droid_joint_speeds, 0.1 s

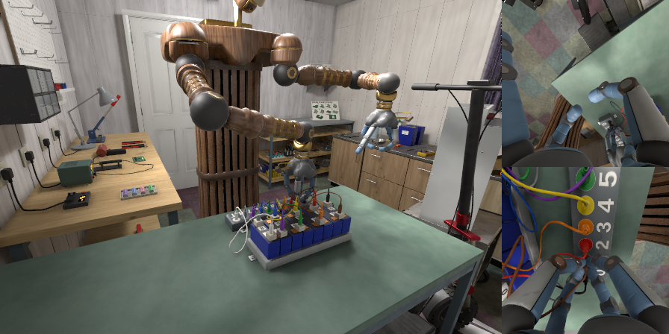R joints 13 76 -110 114 68 -78 -29, 439 102 65, 0 0 -100, -71 70 0, 6, tips 0 -12 179, 12 2 179, -1 14 178, -13 0 179. L joints 87 87 -94 125 85 -88 -132, 499 469 249, 0 0 -100, 99 17 0, 24, tips 0 22 163, 146 0 157, 0 -22 163, -146 0 158. Torso joints 439. Base. Camera 1189 -501 529, -84 42 -33, 45 90 1

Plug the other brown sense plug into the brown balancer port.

[-0.01, -0.01, -0.01, -0.02, -0.02, 0.01, 0.00, 1.00, 0.000, 0.000, 0.000, 0.000, 0.000, 0.000, 0.000, 0.000, 0.000, 0.000, 0.000, 0.000, 0.01, 0.00, -0.01, 0.02, -0.01, 0.00, 0.01, 0.88, 0.000, 0.000, 0.000, 0.000, 0.000, 0.000, 0.000, 0.000, 0.000, 0.000, 0.000, 0.000, 0.005, 0.000, 0.000, 0.00]
